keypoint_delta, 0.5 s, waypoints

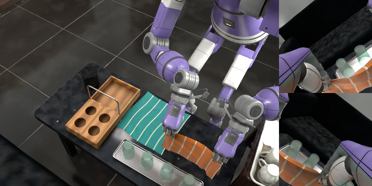R 126 890 496, -5 99 -11, -43 -12 -89, 0, tips 15 35 125, 18 48 125, 7 45 63, -10 44 55. L 276 890 402, -7 99 -10, 55 12 83, 0, tips 14 -39 124, 18 -51 126, 7 -45 63, -10 -43 56. Base. Camera 1485, 0 79 62, 100 0 0

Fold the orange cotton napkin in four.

R500500500502501504498499496t502518494i502483492m500500501r500500500 L500500500t503482493i501518492m500500500r500500500 B500500500
